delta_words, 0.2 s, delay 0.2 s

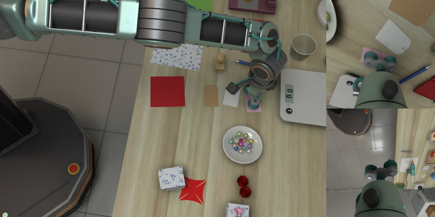R -267 619 15, 1 100 1, 100 -1 3, 40. L 252 938 453, 0 100 0, -16 0 99, 40. Camera 940, 0 91 41, 100 0 0

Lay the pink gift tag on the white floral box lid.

R right 0 L down 5 tipaway 0
